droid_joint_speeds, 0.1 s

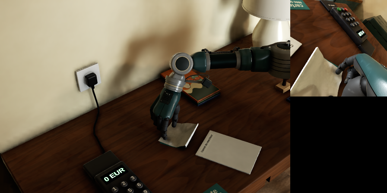R joints 81 40 -78 52 111 -70 -59, 684 -227 915, 0 0 -100, 43 90 0, 32, tips 16 14 125, 21 79 125, 6 44 74, -10 40 66, -22 39 60. Torso joints 647. Camera 579 653 1758, 15 -77 -62, -99 -15 -6

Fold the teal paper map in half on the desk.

[-0.03, -0.02, 0.01, -0.03, 0.00, 0.02, -0.03, 0.67, 0.000, 0.000, 0.000, 0.000, 0.000, 0.000, 0.000, 0.000, 0.000, 0.000, 0.000, 0.000, 0.000, 0.000, 0.000, 0.000]
